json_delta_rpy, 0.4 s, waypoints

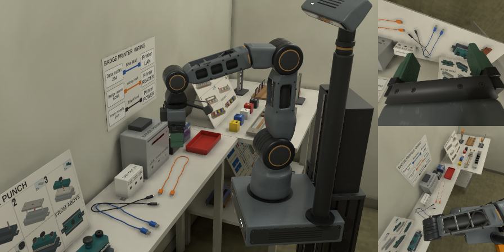R 388 40 379, 0 0 -100, 0 100 0, 94. Base. Camera 449 1288 978, -7 -91 -41, -100 8 0

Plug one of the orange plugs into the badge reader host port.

{"arm": {"position": {"x": -1.3, "y": -0.1, "z": 0.4}, "rotation": {"roll": 0.0, "pitch": -0.1, "yaw": 0.0}}, "base": {"forward": 44.6, "left": -0.3, "turn_left": -0.7}}
